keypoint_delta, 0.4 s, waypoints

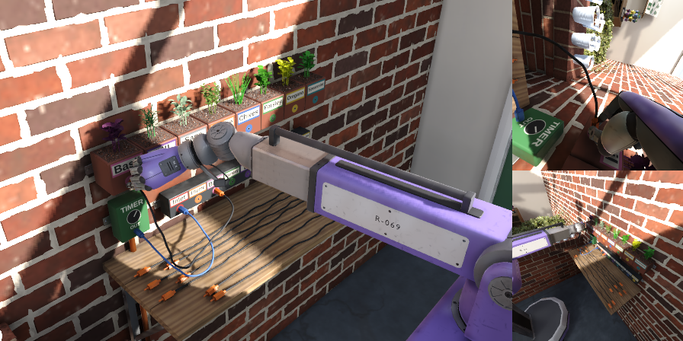R -267 615 949, -71 48 52, -59 0 -81, 0, tips 20 45 119, 15 66 123, 7 32 69, -8 29 64, -17 31 56. Base. Camera 878, 0 53 85, 100 0 0

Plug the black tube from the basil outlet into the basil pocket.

R492500513503500505498500497t503536474i511449471m500500500r500500499l500500501 B500500500
